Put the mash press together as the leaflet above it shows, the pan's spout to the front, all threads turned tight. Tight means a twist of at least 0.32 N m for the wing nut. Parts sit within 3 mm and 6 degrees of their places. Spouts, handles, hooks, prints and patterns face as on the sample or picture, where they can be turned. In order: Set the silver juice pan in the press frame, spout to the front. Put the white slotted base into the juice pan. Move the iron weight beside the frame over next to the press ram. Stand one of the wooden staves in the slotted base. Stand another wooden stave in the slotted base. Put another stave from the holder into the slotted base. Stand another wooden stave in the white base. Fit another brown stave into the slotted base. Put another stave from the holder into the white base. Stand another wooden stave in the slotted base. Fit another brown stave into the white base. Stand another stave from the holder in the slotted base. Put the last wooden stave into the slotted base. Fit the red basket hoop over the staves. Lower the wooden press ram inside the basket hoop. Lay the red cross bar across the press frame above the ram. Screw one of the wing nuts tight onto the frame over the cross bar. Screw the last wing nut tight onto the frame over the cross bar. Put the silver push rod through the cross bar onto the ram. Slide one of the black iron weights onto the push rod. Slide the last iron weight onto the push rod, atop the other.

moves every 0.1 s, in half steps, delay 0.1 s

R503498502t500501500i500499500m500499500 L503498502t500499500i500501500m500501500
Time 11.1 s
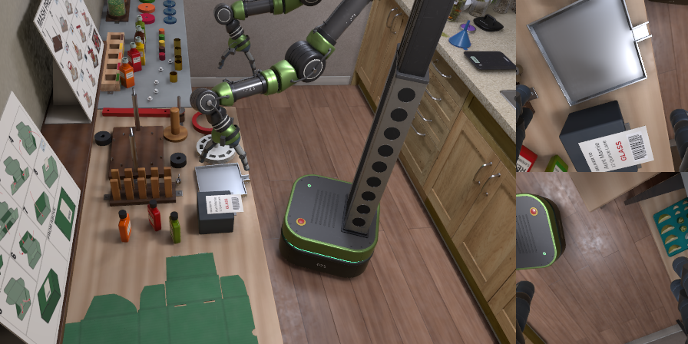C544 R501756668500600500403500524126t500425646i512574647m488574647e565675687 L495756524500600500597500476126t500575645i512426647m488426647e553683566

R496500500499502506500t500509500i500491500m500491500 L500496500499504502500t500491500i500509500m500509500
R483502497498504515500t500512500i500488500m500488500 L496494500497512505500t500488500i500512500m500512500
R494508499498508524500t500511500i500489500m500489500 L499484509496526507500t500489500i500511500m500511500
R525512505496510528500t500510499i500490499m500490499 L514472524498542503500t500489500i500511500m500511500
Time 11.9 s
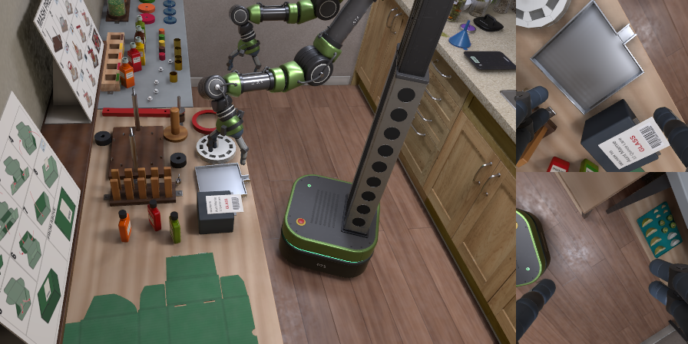C544 R508760670482598497406483530086t500448646i512551647m488551647e584689691 L497750530499600499584501445096t500556646i512444647m488444647e562690573

R624546546489492507500t500511500i500489500m500489500 L536454558499570497500t500501499i500499499m500499499
R625544544490490506500t500511500i500488500m500488500 L532452560499576497500t500486500i500510500m500510500
R630534538495490504500t500512500i500488500m500488500 L533450563499582497500t500498500i500502500m500502500
R637524531501490505500t500512500i500488500m500488500 L535446564498584499500t500489500i500510500m500510500
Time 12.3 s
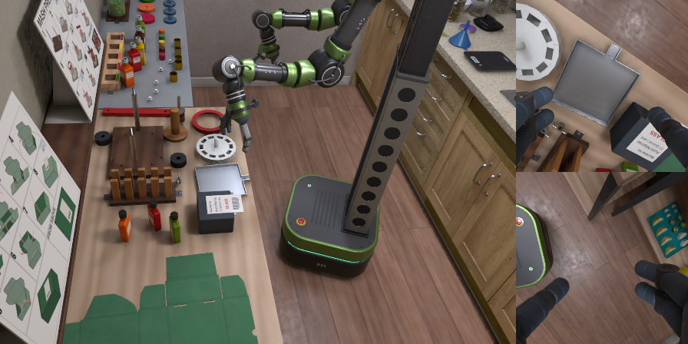C544 R528768677478597490406481527058t500461646i512537647m488537647e607699697 L503742539500600500555500416084t500550646i512449647m488449647e573696581

R642514515512492507500t500512500i500488500m500488500 L536444565498584499500t500506499i500497499m500497499
R643512497522492510500t500513500i500487500m500487500 L536444565500584500500
R628514482529492505500t500506499i500496499m500496499 L535446564500584500500i500495500m500495500
R606516473530494496500t500516494i500487496m500487496 L532450565500584500500
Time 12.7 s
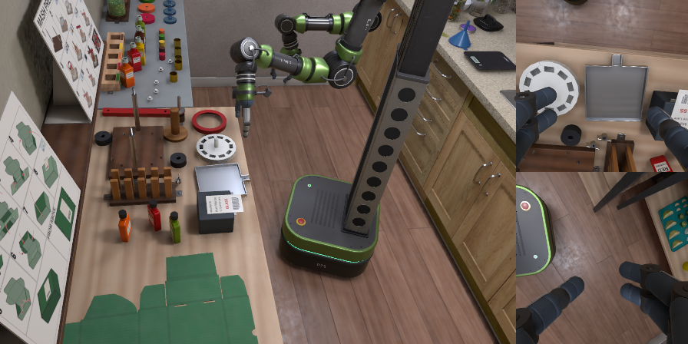C544 R551771679474596496405475521029t500476646i512523647m488523647e630703699 L508733550500600499510499400087t500553645i512449646m488449646e586701587

R570514476525496493500t500506498i500496499m500496499 L528456560502578501500
R537508484t500515495i500488497m500488497 L523464552503568499500
R516504493506498497500t500495503i500503502m500503502 L517476538503548499500
Rt500505499i500495499m500495499 L511486520
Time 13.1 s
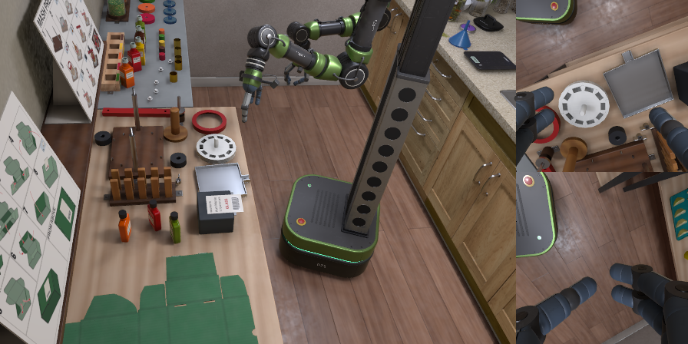C544 R562773676476597508404475515008t500489642i512514644m488514644e639702702 L513726559500600500467500406090t500554645i512447647m488447647e597702591

Rt500491503i500505502m500505502
Rt500494502
hold
hold
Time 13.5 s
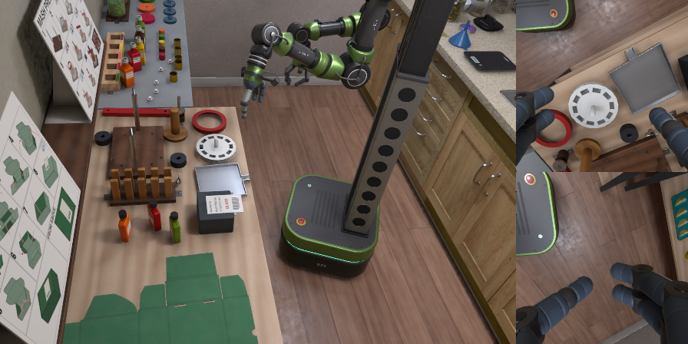C544 R562773676476597508404475515019t500482645i512517646m488517646e639702702 L513725561500600500460500408090t500554645i512447647m488447647e599702591

hold
hold
L503498502
R503500502
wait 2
R503498499
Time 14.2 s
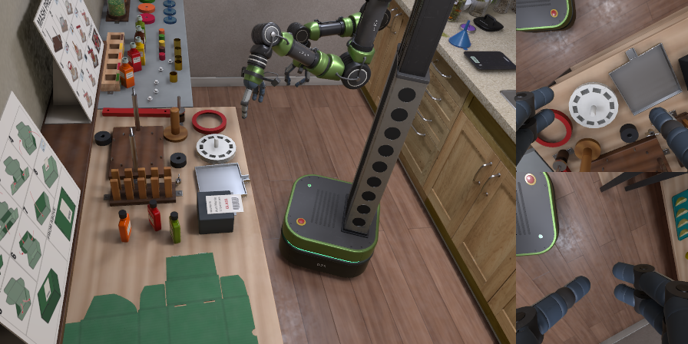C544 R562773676476597508404475515021t500480645i512518646m488518646e639702702 L514725561500600500460500408090t500554645i512447647m488447647e599702591

hold
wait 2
B502505503
B505513507
B509522512
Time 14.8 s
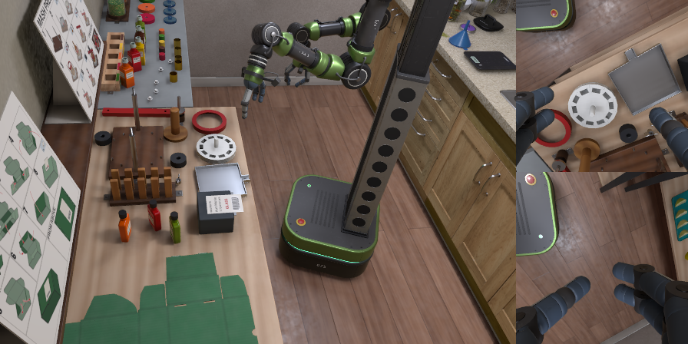C544 R562773675476597508404475514021t500480645i512518646m488518646e639702702 L514725560500600500461500408090t500554645i512447647m488447647e599702591

R497500494501500498500 B512530517
B515538521
B517546525
L500500496 B519552528
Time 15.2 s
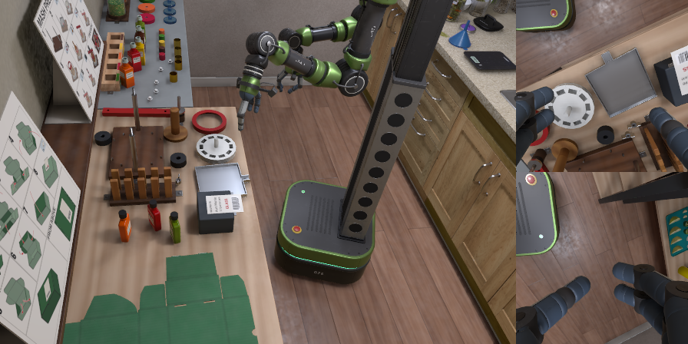C544 R552773659476597507403476509021t500480645i512518646m488518646e628702691 L510725541500600500466500406090t500554645i512447647m488447647e594702578

B521557531
B522560534
B523563536
B523565536
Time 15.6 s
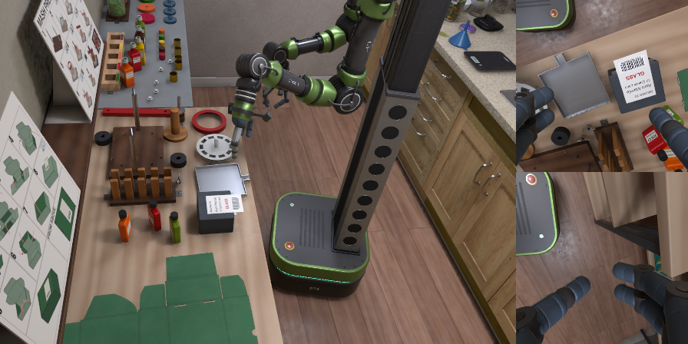C544 R536773628476597505403476500021t500480645i512518646m488518646e610702669 L505725508500600500475500403090t500554645i512447647m488447647e586702554

B524566536
B524565536
B523563535
B522560533
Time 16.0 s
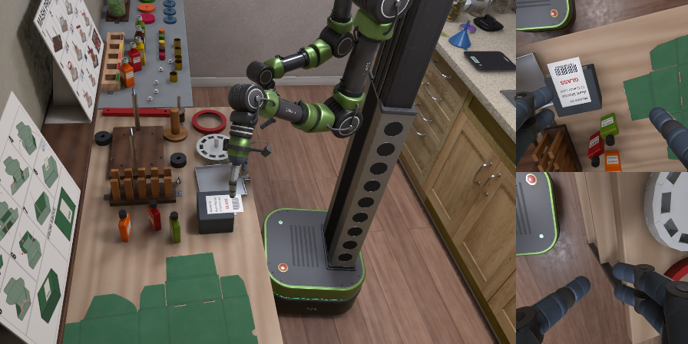C544 R522773592476597502403476490021t500480645i512518646m488518646e591702641 L504725469500600500485500401090t500554645i512447647m488447647e580702524

B521556531
B519550528
B516544525
B514537521
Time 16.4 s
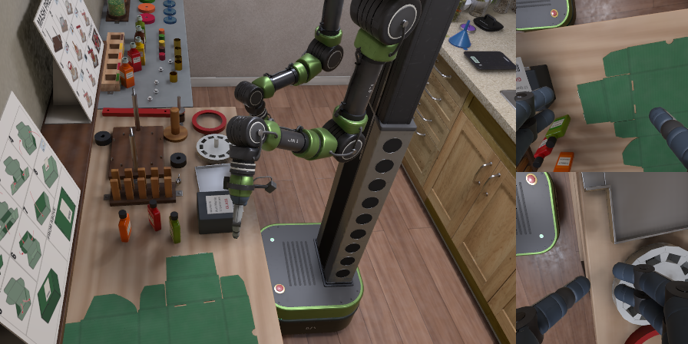C544 R513773561476597500405476481021t500480645i512518646m488518646e578702616 L507726437500600500494500400090t500554645i512447647m488447647e577702498

B511529516
B508520511
B504512507
hold
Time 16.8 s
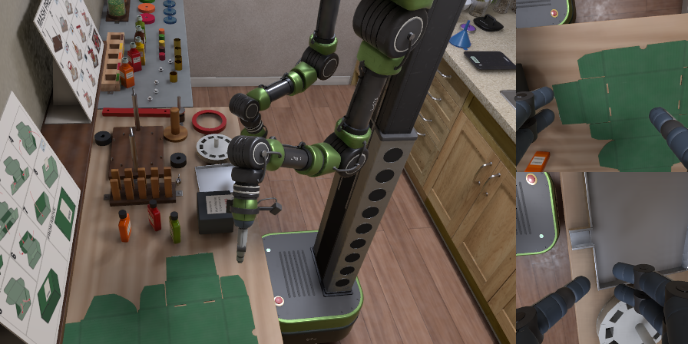C544 R510773546476597499406476477021t500480645i512518646m488518646e571702601 L509726421500600501499501400090t500554645i512447647m488447647e577702484

hold
hold
hold
hold
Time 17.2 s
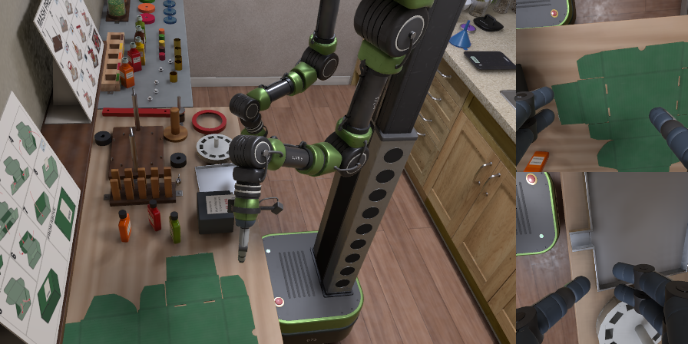C544 R510773547475597499406476477021t500480645i512518646m488518646e571702600 L510725422500600500499500400090t500554645i512447647m488447647e577702482

hold
hold
hold
hold
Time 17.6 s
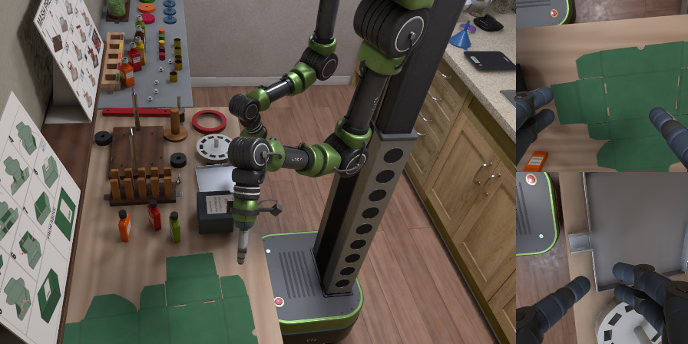C544 R510773546476597499406476477021t500480645i512518646m488518646e571702600 L509725421500600500499500400090t500554645i512447647m488447647e577702482

hold
hold
hold
hold
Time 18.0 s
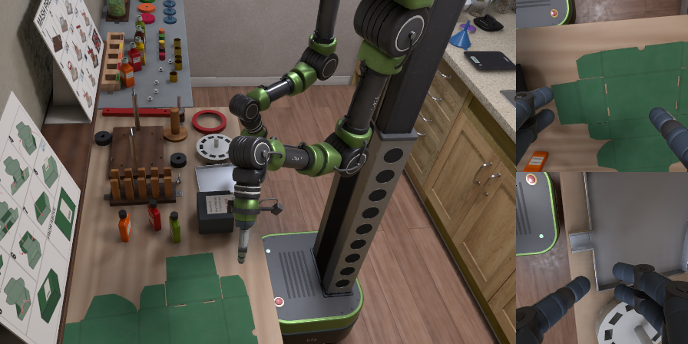C544 R510773546475597499406476477021t500480645i512518646m488518646e571702600 L509725422500600500499500400090t500554645i512447647m488447647e577702482

R498518501
R497538502500502500500
R495552504
R497552502
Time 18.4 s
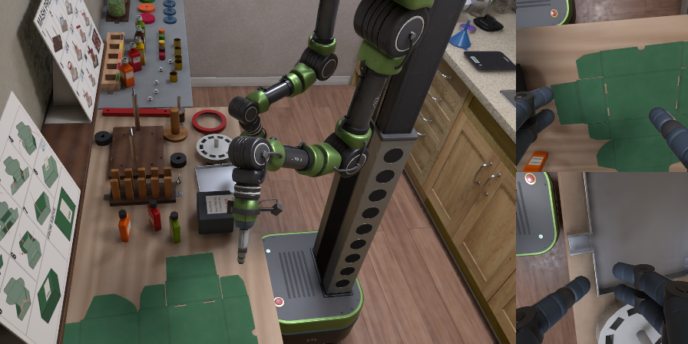C544 R510777546476597499406476477021t500480645i512518646m488518646e570702599 L509725421500600500499500400090t500554645i512447647m488447647e577702482

R498536501
hold
hold
hold
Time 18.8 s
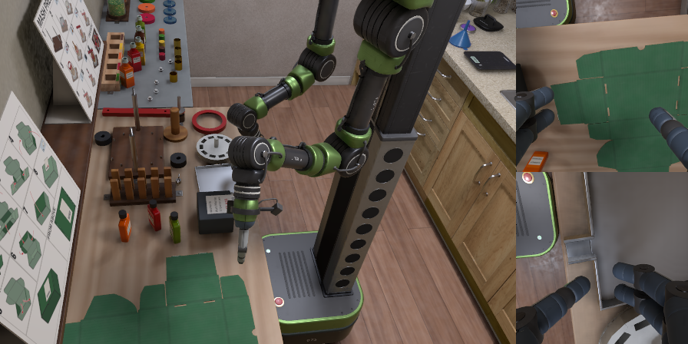C544 R509782546476597499406476478021t500480645i512518646m488518646e569702598 L509725421500600500499500400090t500554645i512447647m488447647e577702482

hold
R501512504500500497500
R501526504501500494500
R500536503501500492500
R498536501502500489500t500504500i500496500m500496500
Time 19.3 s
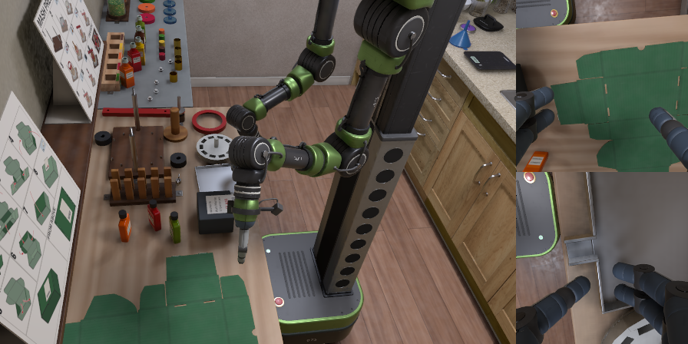C544 R509785547477597499405478478021t500480645i512518646m488518646e568703597 L509725421500600500499500400090t500554645i512447647m488447647e577702482

R500524500t500505500
Rt500505500i500495500m500495500
R501506502t500504500i500495500m500495500
R498506501t500503501i500495500m500495500
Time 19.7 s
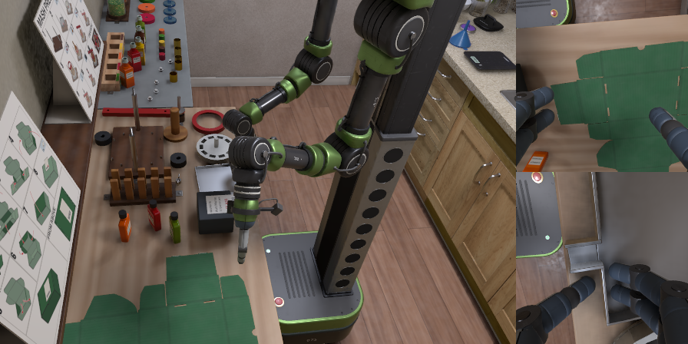C544 R509788546482598500404482477011t500486645i512514646m488514646e565703595 L509725421500600500499500400090t500554645i512447647m488447647e577702482

Rt500503501i500495500m500495500
Rt500503501i500495500m500495500
Rt500504501i500495500m500495500
Rt500504500i500495500m500495500
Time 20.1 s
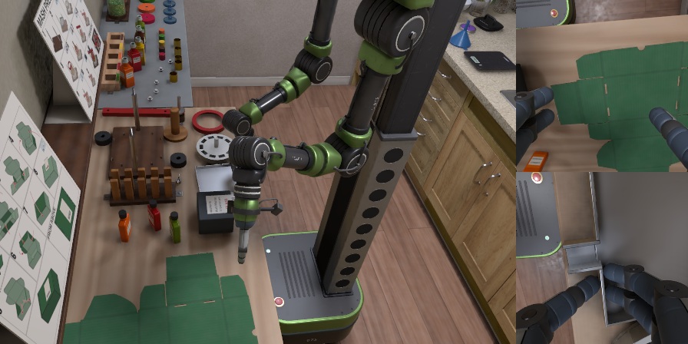C544 R509788546482598500404482477002t500490645i512510647m488509647e565703595 L509725421500600500499500400090t500554645i512447647m488447647e577702482

Rt500499500i500495500m500498500
Rt500506497i500495498m500494497
Rt500519490i500486493m500485492
Rt500529481i500479488m500478487
Rt500531480i500478488m500476486
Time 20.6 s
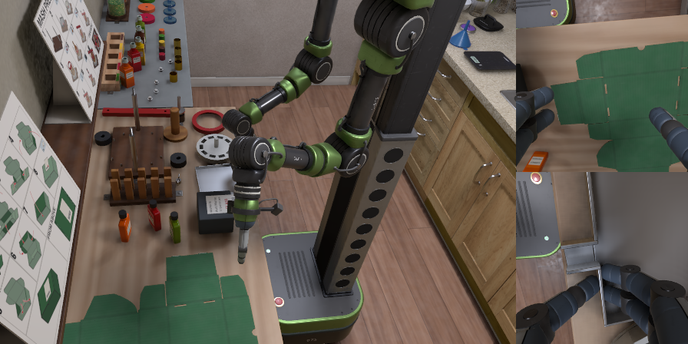C544 R509788546482598500404482478000t500491645i512507646m488506646e565703595 L509725421500600500499500400090t500554645i512447647m488447647e577702482

R502502503501500502500
R505498504498500511500t500529481
R505492504495500526500
R508486504492500542500i500479489
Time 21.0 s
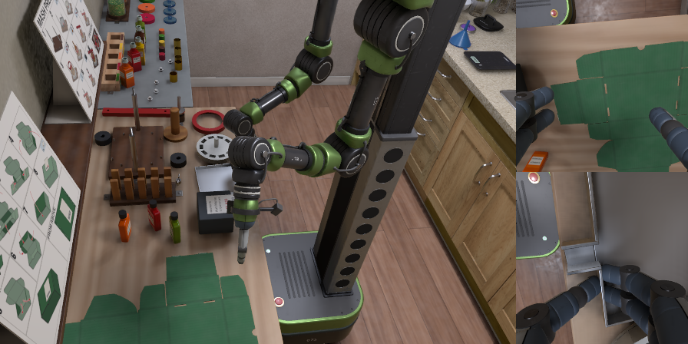C544 R509789546479598499405479478000t500492644i512506645m488506646e566703595 L509725421500600500499500400090t500554645i512447647m488447647e577702482

R510478503489500551500
R510476503489500551500
R507478502490498543500t500527483i500477487m500475485
R504482502492498529500
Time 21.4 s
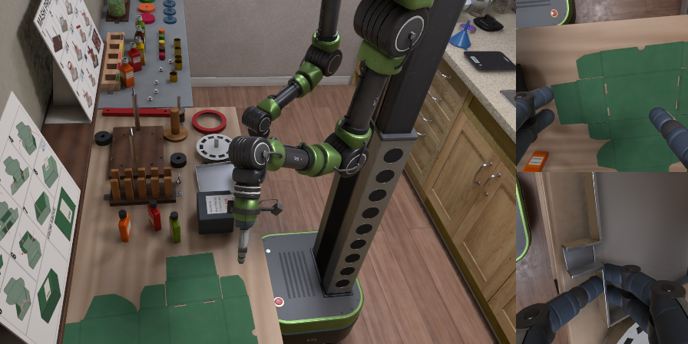C544 R510786547454588494414454479000t500494643i512508646m488507647e575701605 L510725421500600500499500400090t500554645i512447647m488447647e577702482

hold
hold
Rt500526484i500475485m500473484
hold
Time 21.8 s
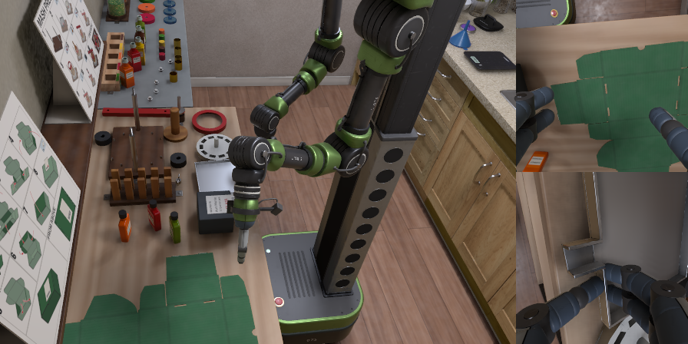C544 R509784547446584492418446480000t500494643i512508647m488508647e578700610 L509725421500600500499500400090t500554645i512447647m488447647e577702482

hold
R494476512500502503500
R483452523
R468424537497502502500
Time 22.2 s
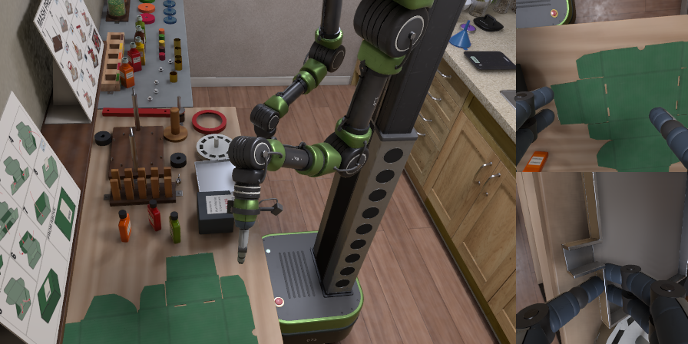C544 R509783547446584492418446480000t500494643i512508647m488508647e578700610 L509725421500600500499500400090t500554645i512447647m488447647e577702482

R458408544497502502500
R452398546497502502500
R450398546497502502500t500525485m500472483
R453410541
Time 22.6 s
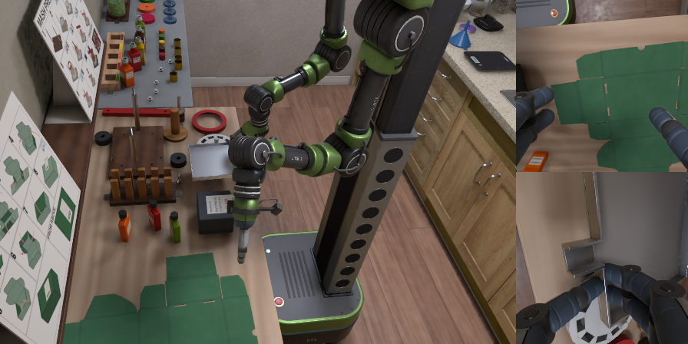C544 R502768554446584491418446482000t500494643i512508647m488508647e583699610 L509725421500600500499500400090t500554645i512447647m488447647e577702482

R460426533498502504500
R476452521
hold
hold
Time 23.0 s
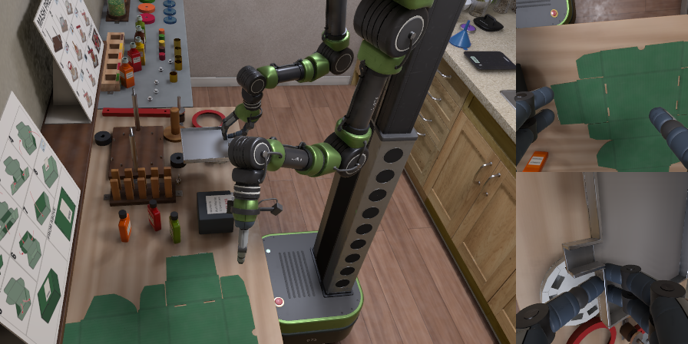C544 R496757559446583491418445483000t500494643i512508647m488508647e585700607 L509725421500600500499500400090t500554645i512447647m488447647e577702482

R501498502
hold
hold
R501502502 L503504500
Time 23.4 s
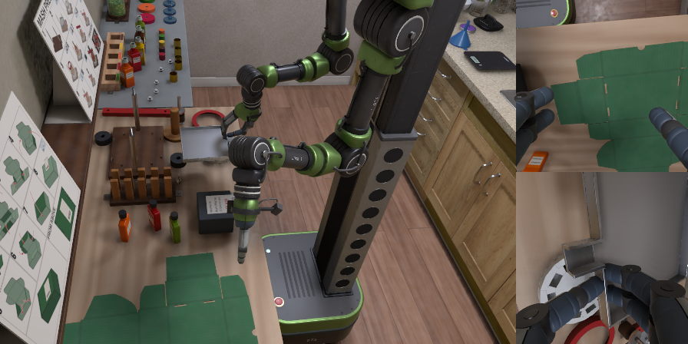C544 R495757559445583491419445483000t500494643i512508647m488508647e585700607 L509725421500600500499500400090t500554645i512447647m488447647e577702482

R503514500t500524486i500474484e500518500 L503516500e500518500
R503530500e500534500 L503532500e500534500
R503540500e500546500 L501540502e499546498
R501536502e500542500 L501536502e499542498
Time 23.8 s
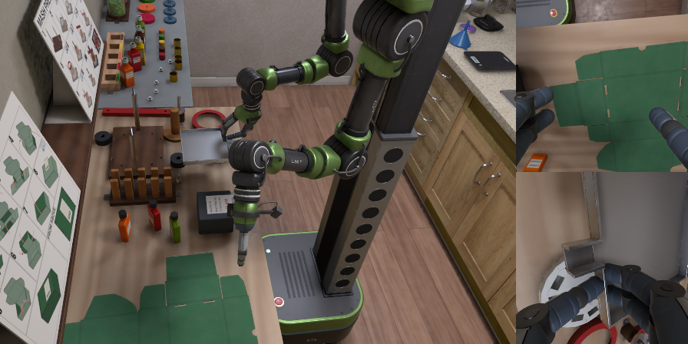C544 R495760559445583491418445483000t500493643i512508647m488508647e585702607 L510729421500600500499500400090t500554645i512447647m488447647e577705482

R501522502 L501522502
hold
hold
hold
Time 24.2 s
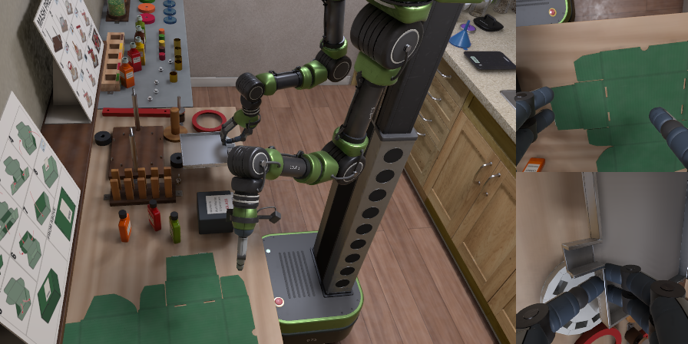C544 R495764559445583491419445483000t500493643i512508647m488508647e585707607 L509732421500600500499500400090t500554645i512447647m488447647e577710482

R478502507501512504500
R448504512502522509500
R413510518505532506500t500524487m500471482
R393514524505534504500
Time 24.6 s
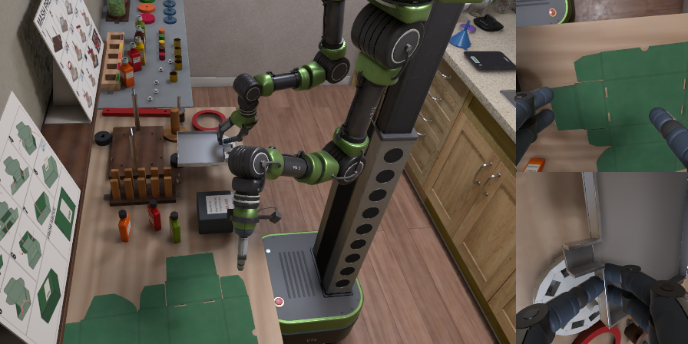C544 R490765560443582496419443488000t500493643i512508647m488508647e583708605 L510733422500600500499500400090t500554645i512447647m488447647e577710482

R380516531505530494500
R376516539502524489500
R378516551497516490500
R380518557494506495500
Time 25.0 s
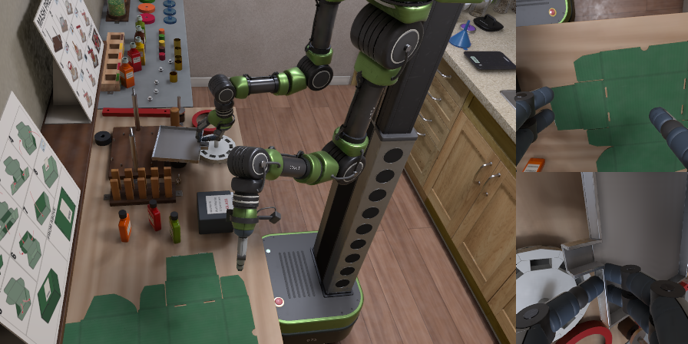C544 R471768566447584507415447500000t500493643i512508647m488507647e568710596 L509733421500600500499500400090t500554645i512447647m488447647e577710482

R381520555491494504500
R380520547490482510500
R379524537490474510500
R383528529492470509500t500523488i500473483m500471481
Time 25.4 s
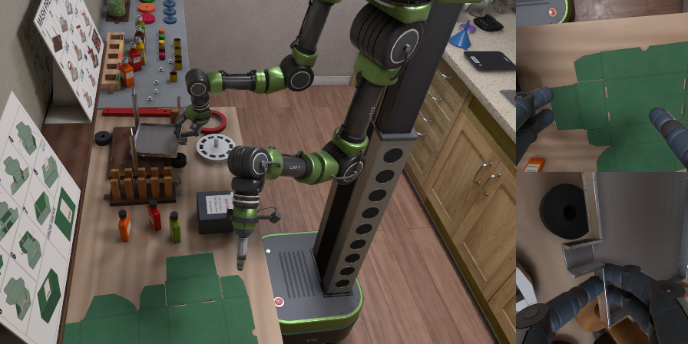C544 R450772574446584501416446500000t500493643i512508647m488507647e552709591 L509733421500600500499500400090t500554645i512447647m488447647e577710482

R402536520495472506500
R426542511496478505500
R458532507
R482516503500494503500
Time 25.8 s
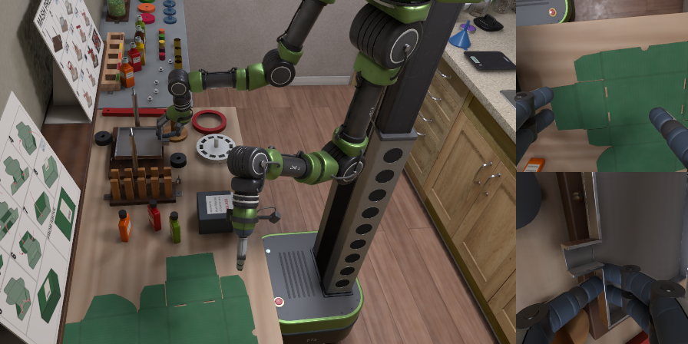C544 R434778577445583491418444489000t500493644i512507647m488507647e536705591 L509733421500600500499500400090t500554645i512447647m488447647e577710482

hold
hold
hold
hold
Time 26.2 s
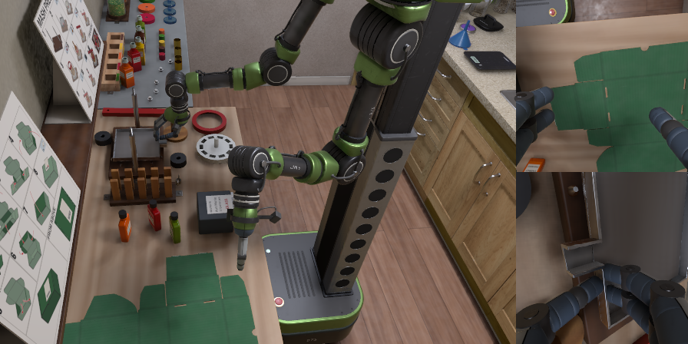C544 R433780577445583490418444488000t500493644i512507647m488507647e533704591 L510733422500600500499500400090t500554645i512447647m488447647e577710482

R500502500498500501500
R499508498497498502500
R500514500
R502516499498500501500
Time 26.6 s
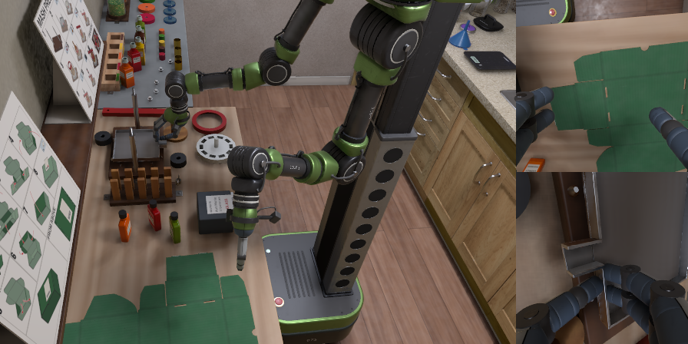C544 R432781577445583489418444488000t500493644i512507647m488507647e532704591 L509733421500600500499500400090t500554645i512447647m488447647e577710482

R503512500499500496500
R502508499503500488500
R497502500508502474500
R496500498514502462500
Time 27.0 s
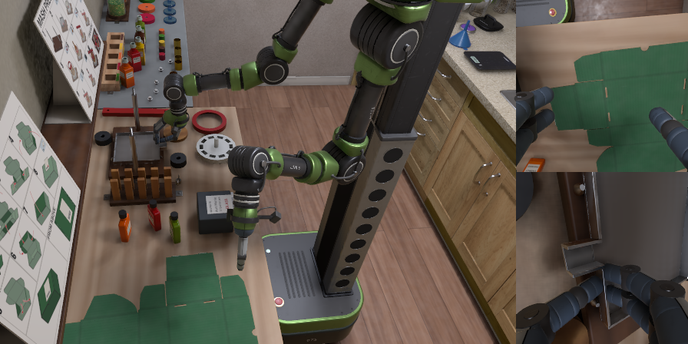C544 R432784577450586491415450487000t500493644i512507646m488507646e528702590 L509733422500600500499500400090t500554645i512447647m488447647e577710482

R494496499516502455500
R497496500516502455500
R500496500511502469500
R503496500
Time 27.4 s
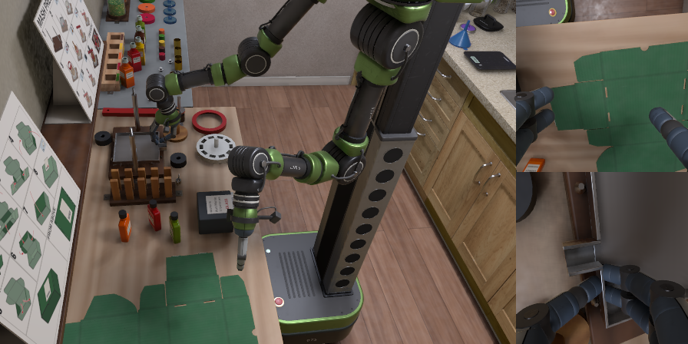C544 R432783577470595498406470485000t500492644i512506646m488506646e514695587 L509733421500600500499500400090t500554645i512447647m488447647e577710482

R506496501502500493500
hold
R504498502
hold
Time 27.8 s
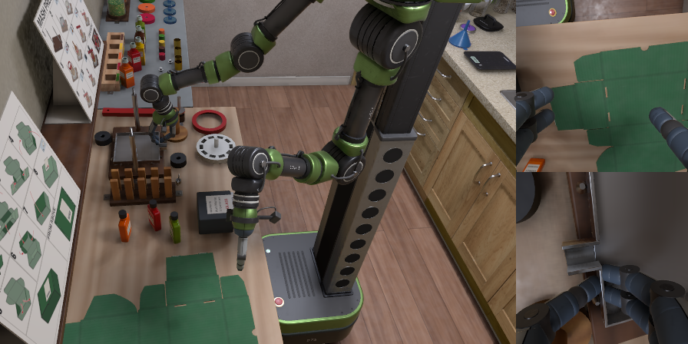C544 R432783577475597500404475484000t500492644i512506645m488506646e508690586 L509733421500600500499500400090t500554645i512447647m488447647e577710482

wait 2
Rt500513494i500487493m500485492
Rt500499500i500499500m500499500
Rt500498500i500501500m500501500
R503496500t500497500i500502500m500502500
R503496500t500497500i500503499m500503499
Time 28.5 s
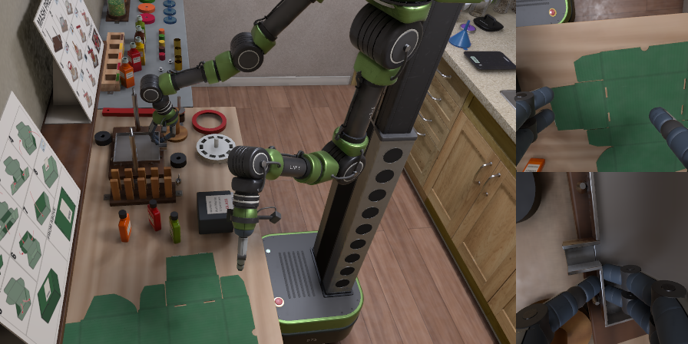C544 R432783577475597500404475484000t500491644i512508646m488508647e508690586 L509733421500600500499500400090t500554645i512447647m488447647e577710482

R503490500t500491500i500508499m500508499
R501472502500498500500t500490501i500509500m500509500
R498454501500496500500t500494501i500506501m500506501
R506444501500502500500t500495501i500506501m500506501
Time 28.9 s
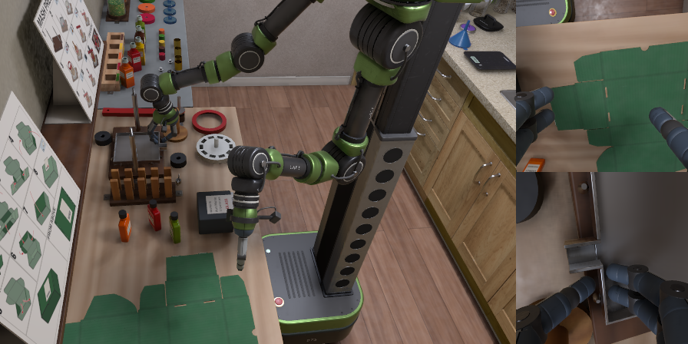C544 R432782577475597500404476484014t500483645i512514645m488514646e509691586 L509733421500600500499500400090t500554645i512447647m488447647e577710482

R523448500499514498500
R546462498498530497500
R566478495496546495500i500502500m500502500
R588494493495562496500
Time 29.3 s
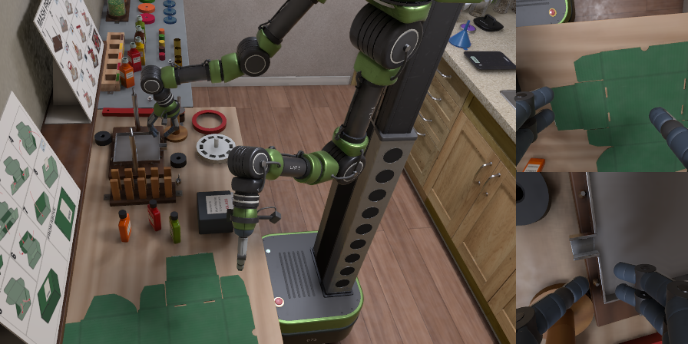C544 R435774577476597501403476490024t500479645i512520646m488520647e514695587 L509733421500600500499500400090t500554645i512447647m488447647e577710482

R601502491493572498500
R612504492490578497500
R618498493491580494500
R622488498489580488500
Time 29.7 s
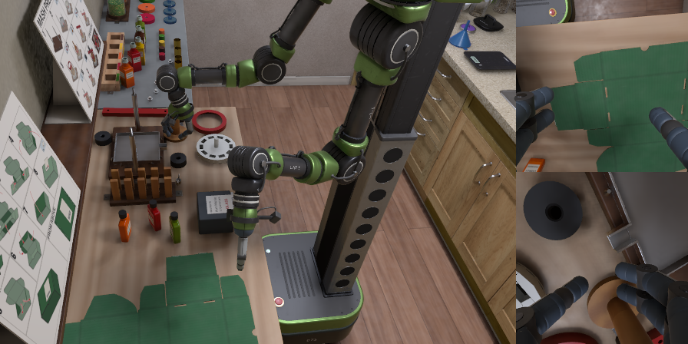C544 R450773575479598506406478527025t500478645i512521646m488521647e530703589 L509733421500600500499500400090t500554645i512447647m488447647e577710482

R626480500488580484500
R625474505485574481500
R620474509484568479500
R601488511484556482500
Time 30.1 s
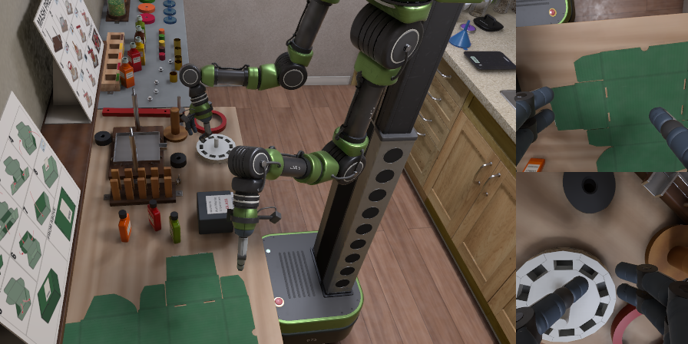C544 R470771575489599507427487567025t500478646i512521646m488521647e549709593 L509733421500600500499500400090t500554645i512447647m488447647e577710482

R580506509486544485500
R550512507490526490500
hold
hold
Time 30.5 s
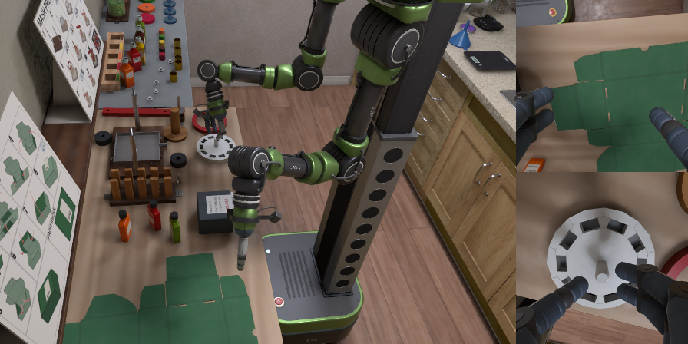C544 R484770576499600501447499585025t500478646i512521646m488521647e562710594 L510733422500600500499500400090t500554645i512447647m488447647e577710482

hold
hold
hold
R501516502
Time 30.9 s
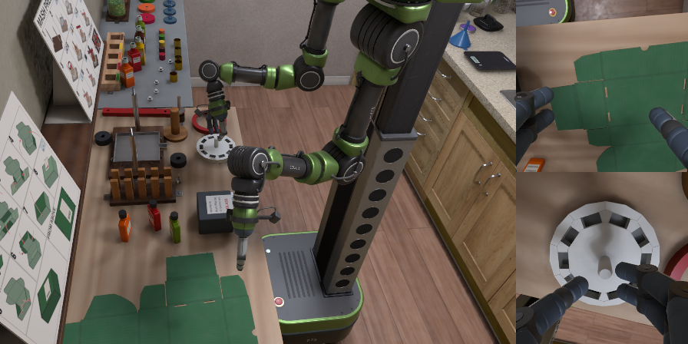C544 R485771576500600500448500586025t500478646i512521646m488521647e562710594 L509733421500600500499500400090t500554645i512447647m488447647e577710482

R500532503501502502500
R500544503
R501546502
R501532502
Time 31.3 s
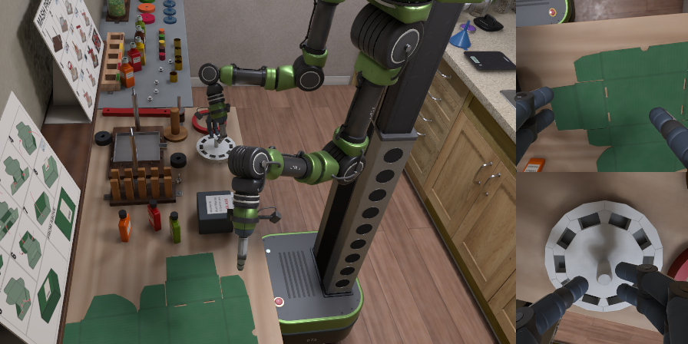C544 R485775577500600500449500586025t500478646i512521646m488521647e562710594 L509733421500600500499500400090t500554645i512447647m488447647e577710482

R503518500
hold
Rt500504500i500496500m500495500
Rt500505500
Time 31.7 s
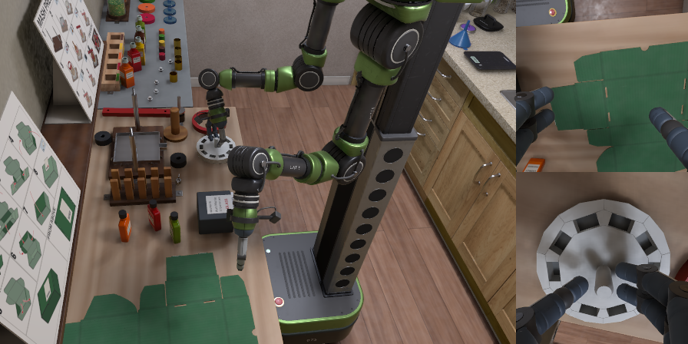C544 R485779577500600500449499586025t500478646i512521646m488521647e562710594 L509733421500600500499500400090t500554645i512447647m488447647e577710482

Rt500505500i500496500m500494500
Rt500505500i500495500m500494500
Rt500505500m500494500
Rt500505500i500495500m500494500
